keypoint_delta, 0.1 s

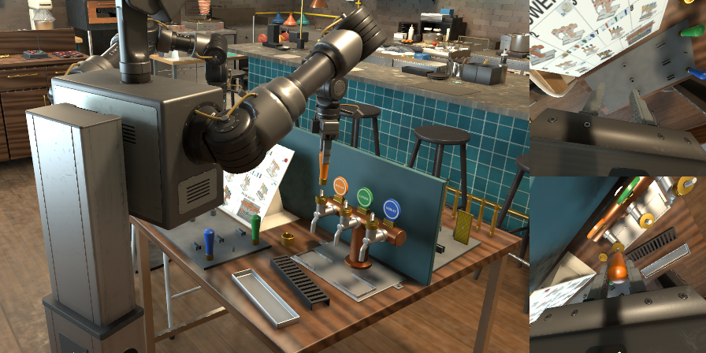R 184 490 1426, 0 100 0, 9 0 -100, 30. L -152 506 1728, 0 100 0, -10 0 -99, 44. Base. Camera 817, 1 36 93, 100 -2 0

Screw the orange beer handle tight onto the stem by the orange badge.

R500506499501500492499500509 L500500500 B500500500
